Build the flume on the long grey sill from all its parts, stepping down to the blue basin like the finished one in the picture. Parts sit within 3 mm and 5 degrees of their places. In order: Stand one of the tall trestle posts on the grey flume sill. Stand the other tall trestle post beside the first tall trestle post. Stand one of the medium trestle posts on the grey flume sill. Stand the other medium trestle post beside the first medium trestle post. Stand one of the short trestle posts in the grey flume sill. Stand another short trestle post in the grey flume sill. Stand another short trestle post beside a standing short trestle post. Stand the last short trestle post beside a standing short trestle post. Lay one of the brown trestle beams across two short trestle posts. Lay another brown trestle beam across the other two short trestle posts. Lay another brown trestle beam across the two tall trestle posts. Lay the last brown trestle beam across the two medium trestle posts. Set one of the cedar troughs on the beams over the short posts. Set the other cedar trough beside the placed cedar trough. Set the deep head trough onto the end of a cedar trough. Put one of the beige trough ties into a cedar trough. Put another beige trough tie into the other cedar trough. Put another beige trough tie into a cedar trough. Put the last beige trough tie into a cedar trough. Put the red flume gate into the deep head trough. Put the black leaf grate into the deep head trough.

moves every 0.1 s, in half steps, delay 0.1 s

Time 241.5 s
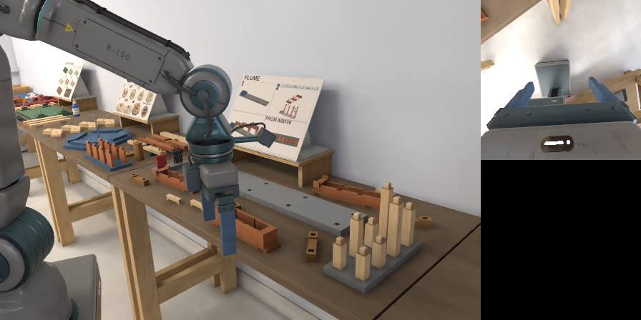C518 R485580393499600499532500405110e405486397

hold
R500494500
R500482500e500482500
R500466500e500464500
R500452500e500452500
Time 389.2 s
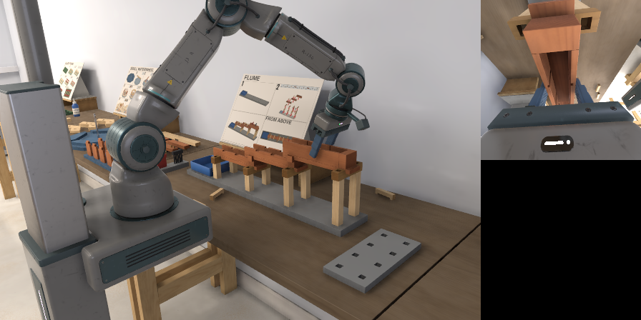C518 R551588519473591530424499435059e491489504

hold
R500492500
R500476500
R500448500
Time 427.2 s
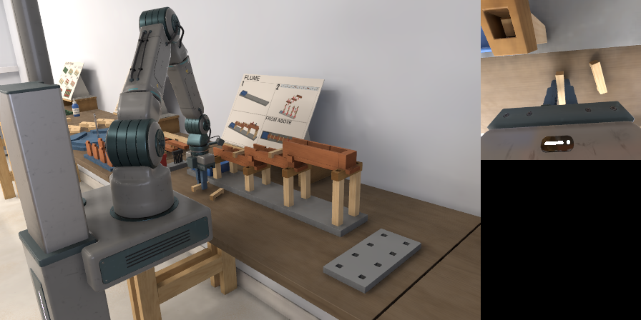C518 R459634577499600499566500425012e443496543

R500502500
R501506501
R501512501
R501512501
R500512500
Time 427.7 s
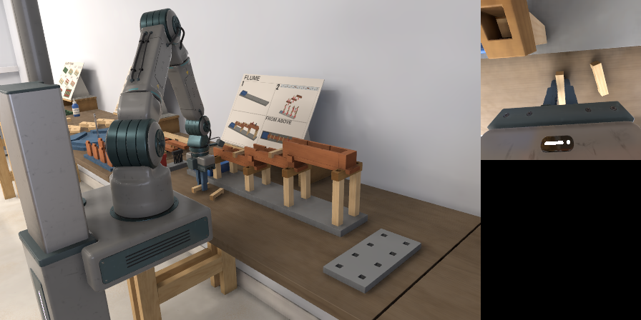C518 R459636578499600499566499425012e444497544

R500510500
R500510500
R500500500
hold
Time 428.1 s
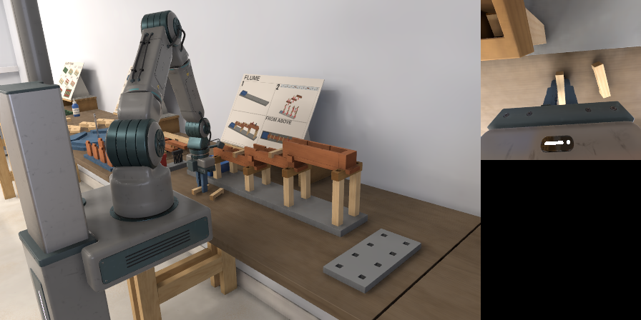C518 R459637578500600499566499425012e444498545

hold
hold
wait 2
R500500500500500500511
hold
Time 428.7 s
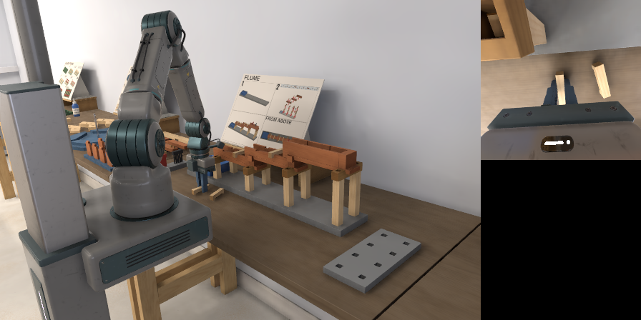C518 R459637578499600499566500425015e444498545

hold
R498500496500502500500
R496498493
R493498493501502499500
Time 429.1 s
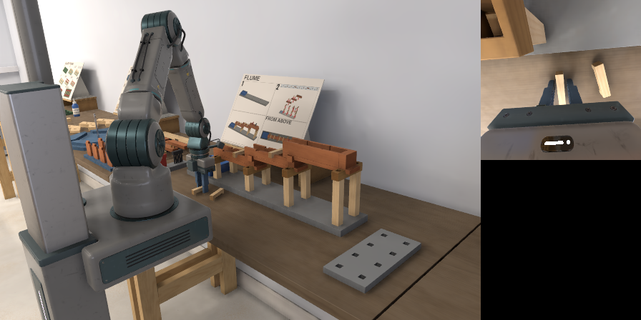C518 R459637577499600499566500425023e443498545

R494498494
R496498496
hold
hold
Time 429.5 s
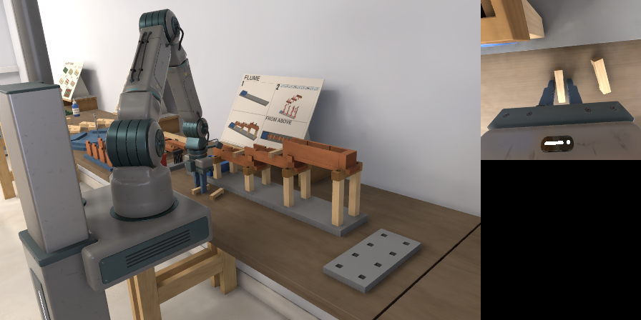C518 R458636576500600500565500424023e442497544

R500500500500500500482
hold
hold
hold
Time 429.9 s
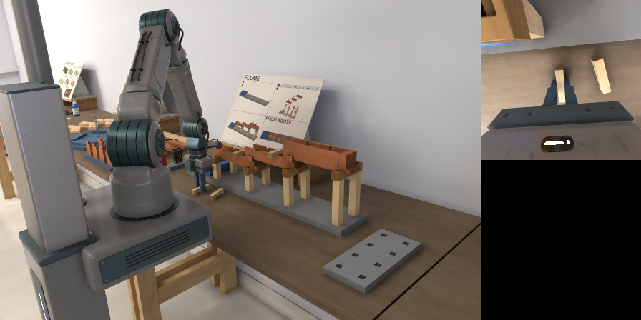C518 R458636576500600500565500424013e442497544

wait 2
R503474503
R507446504
R516408512
R526384519
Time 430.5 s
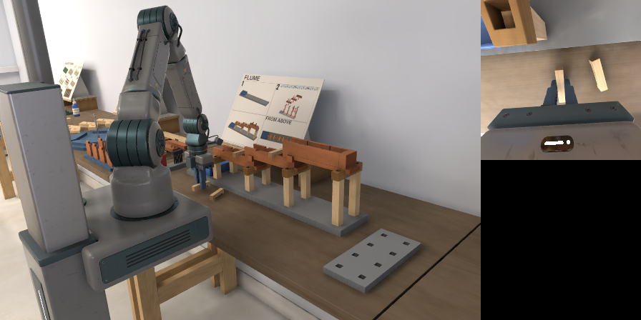C518 R458629577500600500565500424013e441491538

R535370530
R546376536
R569404555
R588440570
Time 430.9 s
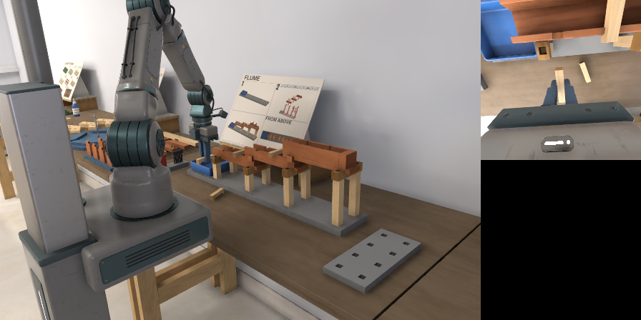C518 R466604583500600500565500424013e441483528

R588478570
R571502556
R543514536
R523514519
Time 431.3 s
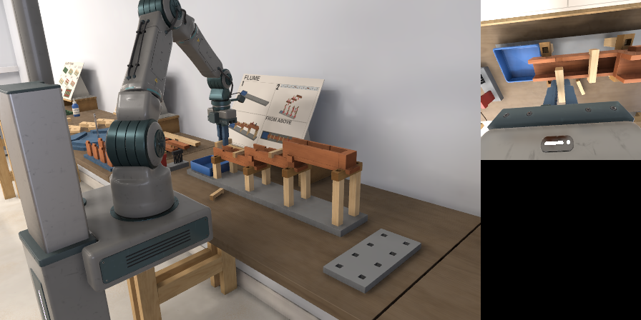C518 R482600596500600499565499424012e448489535

R507510507
hold
hold
hold
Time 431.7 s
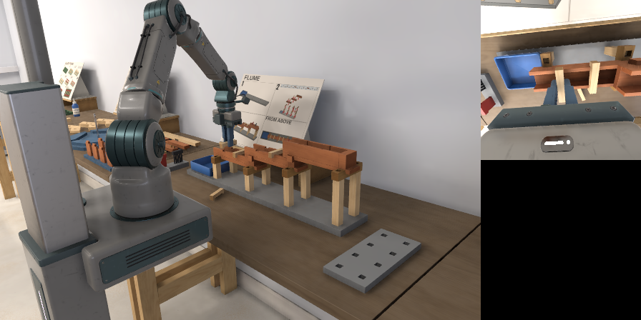C518 R484602597500600499565499424012e449490536

hold
R501502499
R503506500
R501510501
R501512501
R500512500
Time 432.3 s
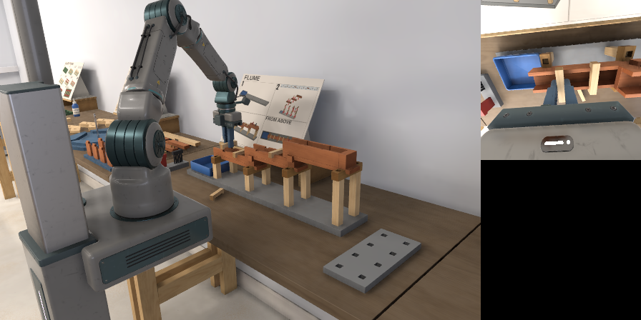C518 R484603598500600499565499424012e449491537

R500512500501502499500
R500512500
R500512500500500500500
R501512499
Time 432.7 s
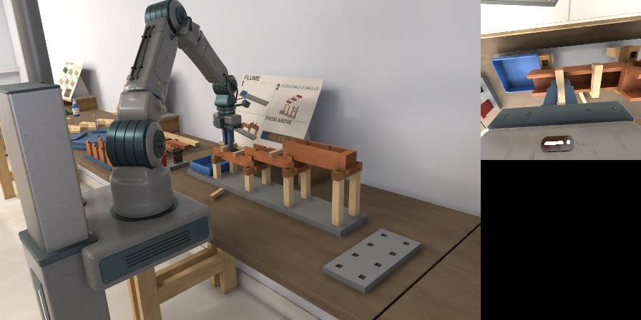C518 R484606598501600500565499424012e449492538

R501512499
hold
R500500500
hold
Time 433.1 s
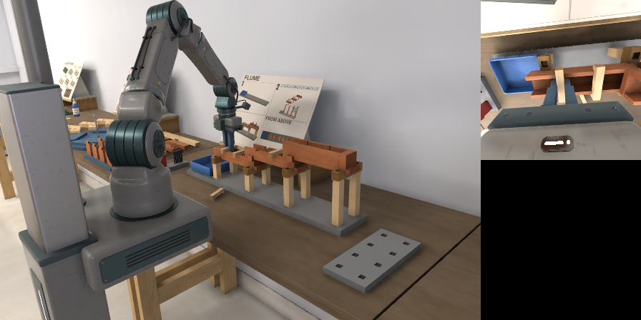C518 R484607598500600500565500424012e450493539

hold
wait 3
R499500499500500500511
hold
hold
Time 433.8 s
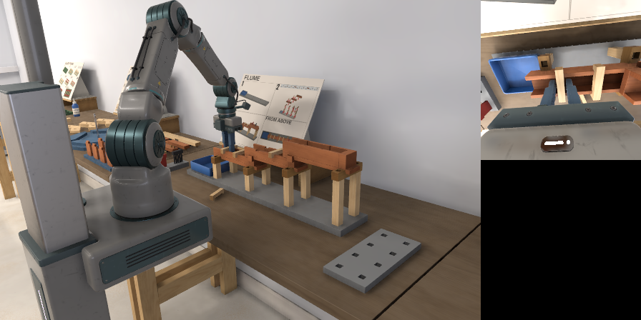C518 R484607598500600500565499424024e450493539

hold
R500496500
R500478500
R500454497
R498424487500496500500
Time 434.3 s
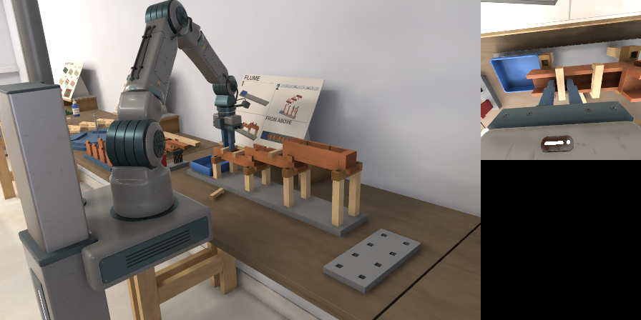C518 R484603598500600500565499424023e449491537

R491410469500490500500
R478436433500480500500
R466484402500472500500
R466540399499470501500
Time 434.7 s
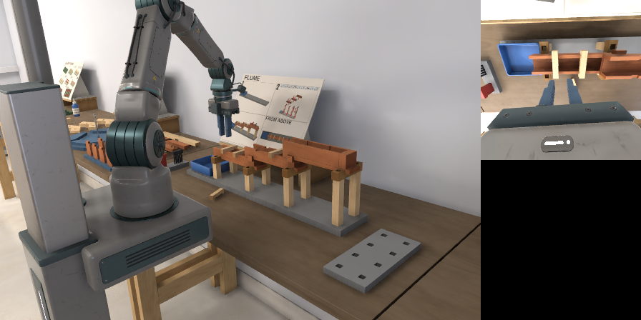C518 R480591586500600500574500433023e446480523

R471580414499474501506
R477606428497478500500
R478610435499480499500
R482610444500484500500
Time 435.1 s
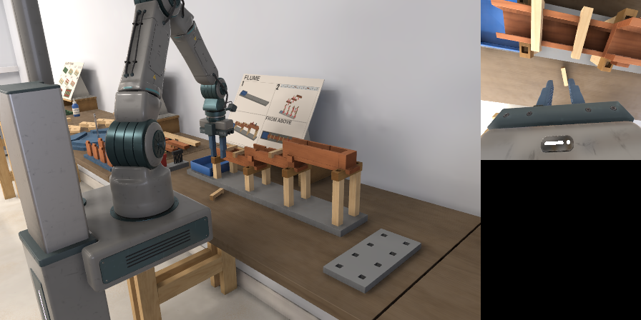C518 R475610570500600499584499446029e449481524

R485606458500488500500
R492586476500492500500
R498560490
R500534497
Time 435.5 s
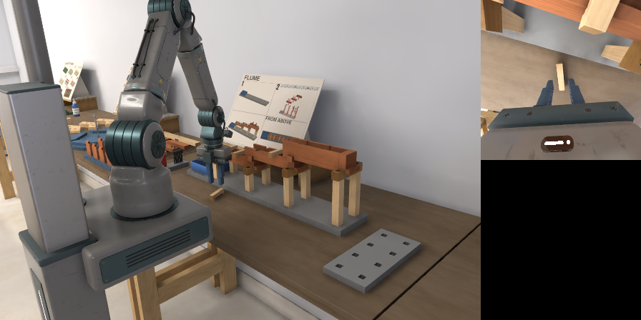C518 R472627564500600499588500452029e454488533

R500520500
R500508500
R500504500
R500502500
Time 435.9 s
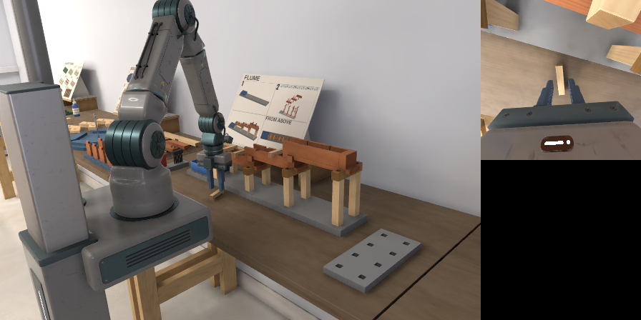C518 R472630564500600499588500452029e455490534

hold
R500500500
hold
R500502500
R500514500
R499526501
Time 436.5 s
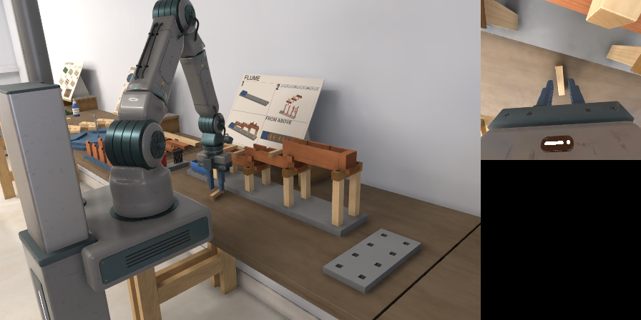C518 R472631564500600500588500452029e456491535

R499528501
R500522500
R500512500
R500508500
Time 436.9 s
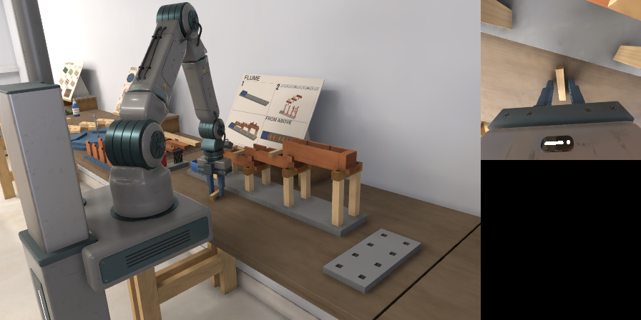C518 R472636564500600499588500452029e457494538

hold
hold
hold
R501500499500500500476
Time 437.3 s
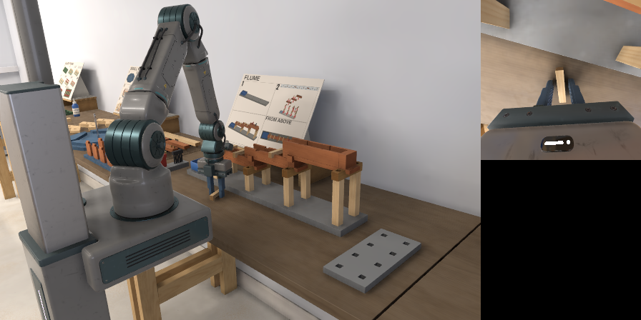C518 R472636564500600499588500452029e457495539

hold
hold
hold
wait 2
R504476498
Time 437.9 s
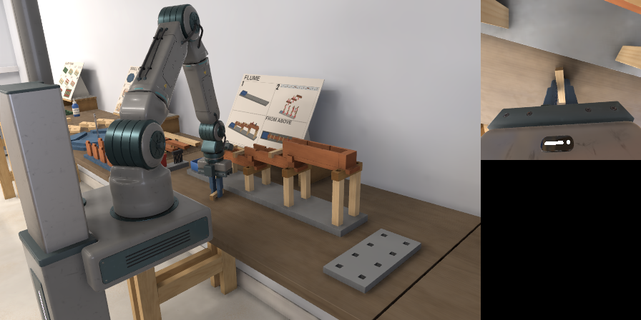C518 R472637564500600499588500452013e457495539

R510448495500502500500
R527414489500506500500
R543392483500512500500
R556380482500514500500
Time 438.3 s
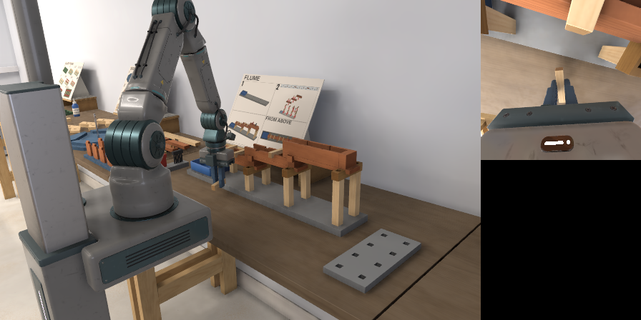C518 R477621562500600500586500448012e455485527

R560376480499514501500
R563376483499516501500
R569382491500518500500
R592414502499522499500e504490476
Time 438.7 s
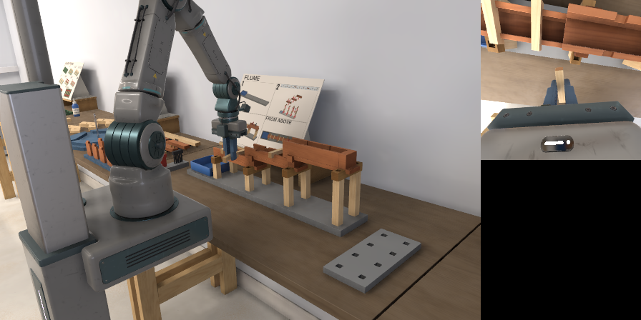C518 R490596559500600500579500439012e452474511

R611450514497526500500e524512515
R605486523499526501500
R584506522500522500500
R551514513501514499500
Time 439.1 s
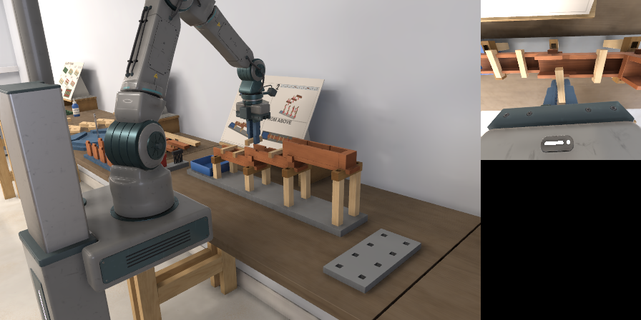C518 R510590562499600499567500426012e459478515

R526514508
R510510504
hold
hold
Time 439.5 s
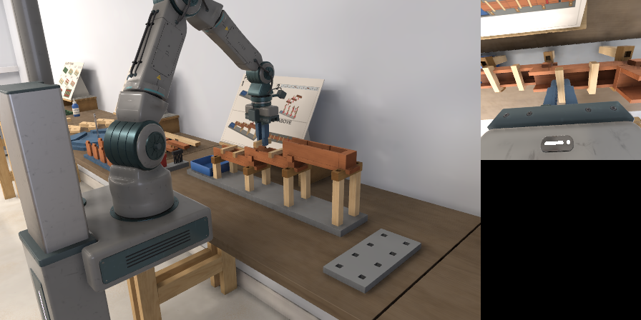C518 R513593563500600500566500425012e461480517

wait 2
R500502500
R500506500
R500510500500502500500
R499512501
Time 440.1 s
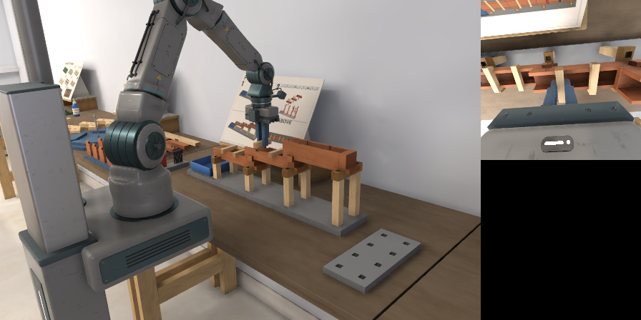C518 R513594563500600500565500424012e461480518

R500514503
R501514501
R501512499
R500510500
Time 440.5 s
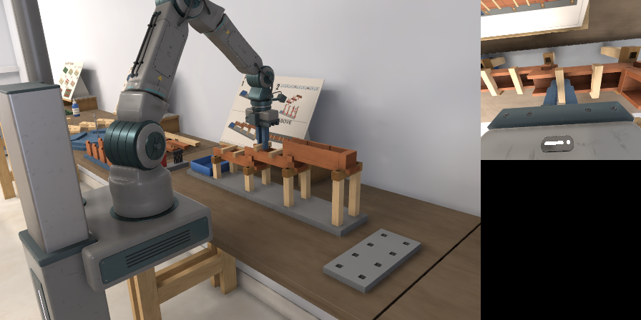C518 R513596564500600500565500424012e462481519

R500512500
R500512500
hold
R500500500
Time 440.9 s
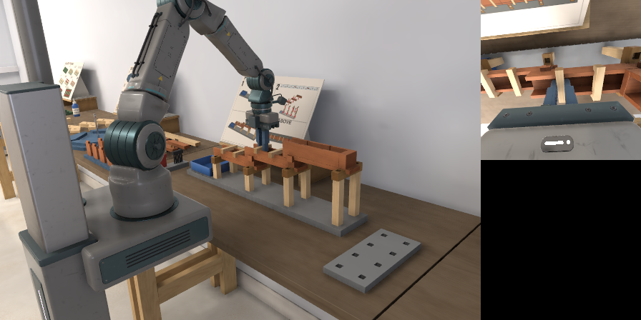C518 R513598564500600500565500424012e462482520

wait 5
R500500500500500500511
hold
hold
hold
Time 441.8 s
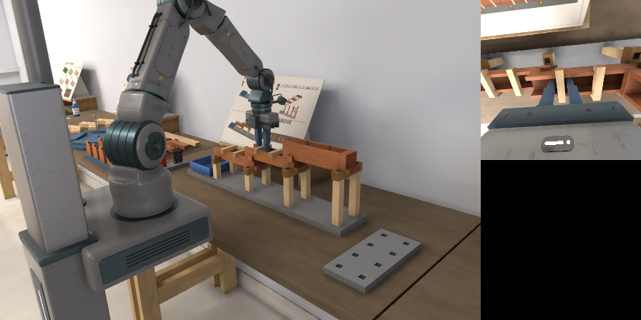C518 R513598564500600500565500424023e462482520

R500496500
R500476500
R497452500
R486422509
R469412521
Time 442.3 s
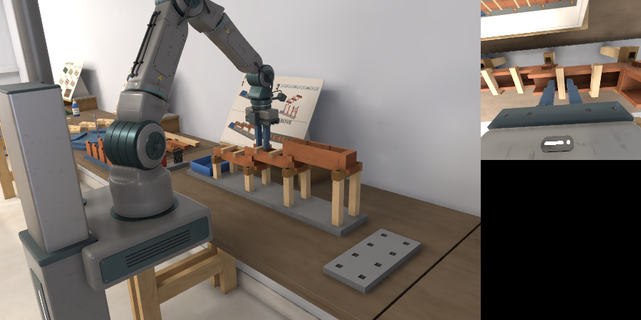C518 R513591564500600500565500424023e459479516

R436438544
R406480565
R389506577
R387510578499500501506
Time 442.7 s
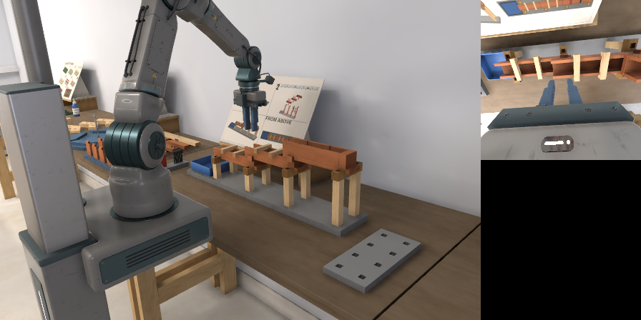C518 R499581574500600500565500424023e451477516

R387512575
R389516577500500500500
R389520577
R390520575
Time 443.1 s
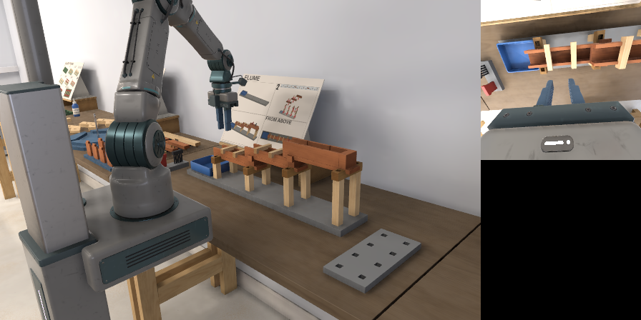C518 R476584590500600499565499424029e444480523

R392524574
R390528575e453536552
R390532575
R392534574
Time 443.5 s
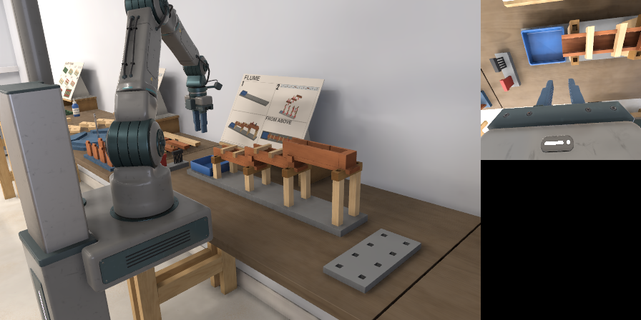C518 R454589605501600499565499424029e435487534

R393536572
R394538574
R394542574
R396544569
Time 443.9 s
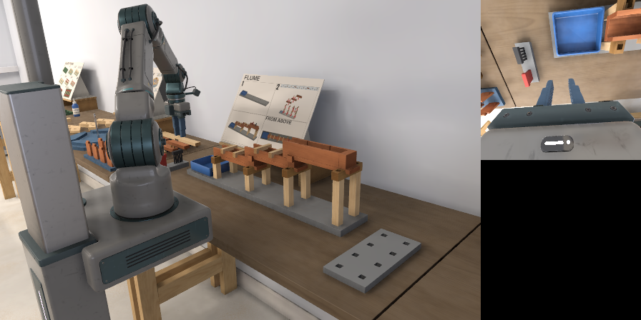C518 R432597621501600499565499424029e425499545

R401552566
R412560560
R444564538
R476558516501500501500
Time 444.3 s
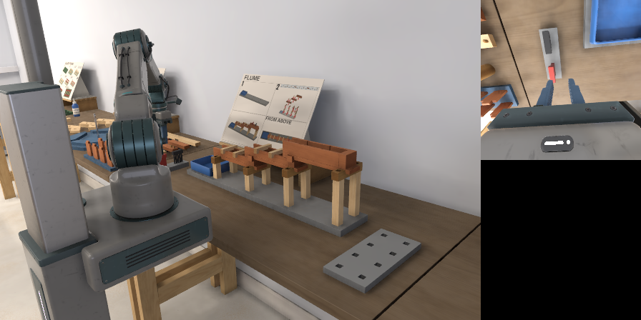C518 R413608634501600499565499424029e417515555

R500540503
R503524500
R501512501
R500506500
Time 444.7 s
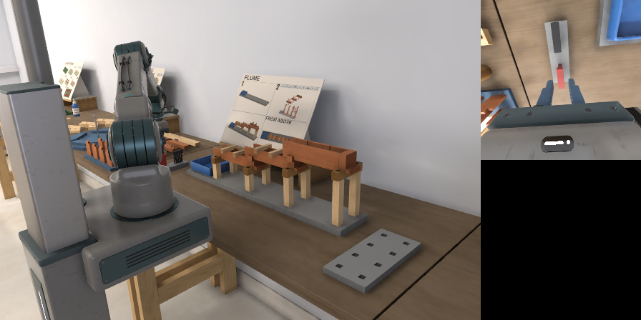C518 R412616635501600499565499424029e417518557

R501502499
hold
hold
hold
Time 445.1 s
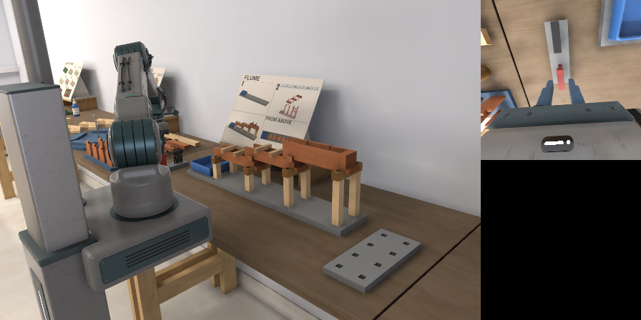C518 R412616635500600500565499424029e417518557

R503520500
R506538503
R504544501
R501532501
R499520499
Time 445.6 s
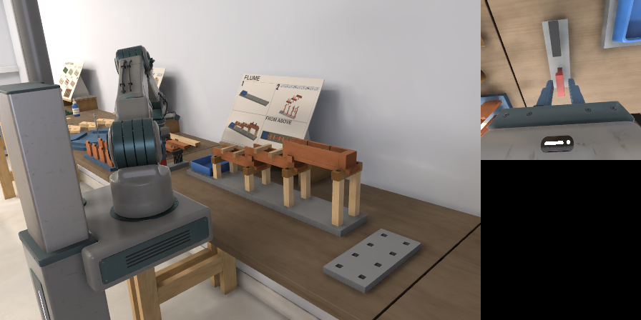C518 R413623635500600499565499424029e417522559

R500512500
hold
hold
R500498500500500500476
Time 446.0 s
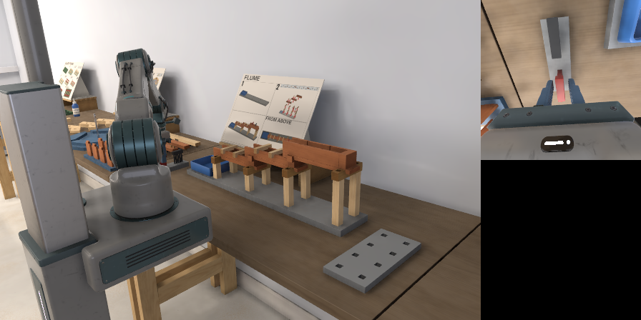C518 R413625635500600499565499424029e417523559

hold
hold
hold
hold
